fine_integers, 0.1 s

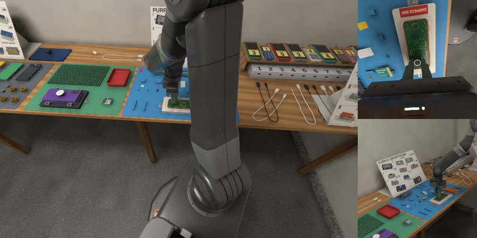R 327 310 45, 0 0 -100, -92 -40 0, 17. Base. Camera -107 38 597, 51 29 -81, 50 -87 0
32748,31041,4513,26295,-17187,83,1738,0,0,0

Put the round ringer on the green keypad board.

31902,31691,4080,26570,-16849,3,1649,1,6,1
